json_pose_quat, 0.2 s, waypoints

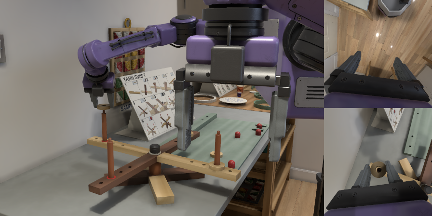R 618 -216 226, 5 -57 -82, -100 -8 0, 44. L 261 500 354, 0 0 -100, -98 21 0, 94. Base. Camera 295 887 490, 11 -96 -24, -99 -11 0
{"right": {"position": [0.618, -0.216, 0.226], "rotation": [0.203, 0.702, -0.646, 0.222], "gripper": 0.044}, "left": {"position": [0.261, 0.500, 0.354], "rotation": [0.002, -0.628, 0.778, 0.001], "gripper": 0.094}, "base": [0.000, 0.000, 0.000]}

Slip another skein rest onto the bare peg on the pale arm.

{"right": {"position": [0.618, -0.215, 0.210], "rotation": [0.203, 0.701, -0.646, 0.222], "gripper": 0.034}}
